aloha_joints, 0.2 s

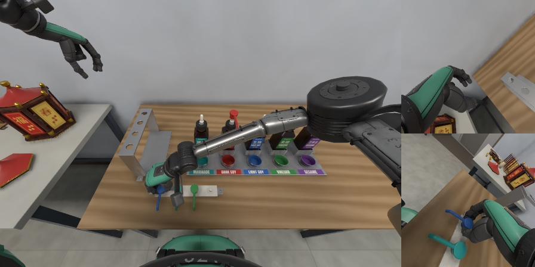R joints 94 13 -117 107 72 -27 12, 309 141 21, 0 1 -100, -1 100 1, 15, tips 15 31 124, 24 62 125, 6 61 125, -10 40 62, -21 40 55. L joints 125 65 -105 83 97 -66 6, 585 366 333, 0 -1 -100, -98 21 0, 39, tips 15 -20 125, 24 -74 125, 6 -74 125, -10 -40 66, -21 -39 60. Torso joints 265. Base. Head 0 41. Camera 128 0 518, 68 0 -73, 0 -100 0
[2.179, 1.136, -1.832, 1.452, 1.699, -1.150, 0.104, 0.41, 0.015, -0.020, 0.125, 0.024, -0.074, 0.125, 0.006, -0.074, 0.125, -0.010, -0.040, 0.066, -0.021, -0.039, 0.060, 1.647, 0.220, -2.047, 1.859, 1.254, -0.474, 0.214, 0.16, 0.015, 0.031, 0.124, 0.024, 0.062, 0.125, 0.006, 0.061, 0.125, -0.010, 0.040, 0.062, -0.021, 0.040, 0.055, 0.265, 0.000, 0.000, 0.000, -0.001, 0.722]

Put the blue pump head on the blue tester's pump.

[2.179, 1.136, -1.832, 1.453, 1.699, -1.150, 0.104, 0.41, 0.015, -0.020, 0.124, 0.024, -0.074, 0.125, 0.007, -0.074, 0.125, -0.010, -0.040, 0.066, -0.021, -0.039, 0.060, 1.671, 0.229, -2.032, 1.880, 1.281, -0.488, 0.209, 0.01, 0.018, 0.054, 0.115, 0.022, 0.048, 0.121, 0.006, 0.050, 0.120, -0.010, 0.040, 0.059, -0.021, 0.040, 0.054, 0.265, 0.000, 0.000, 0.000, -0.001, 0.722]
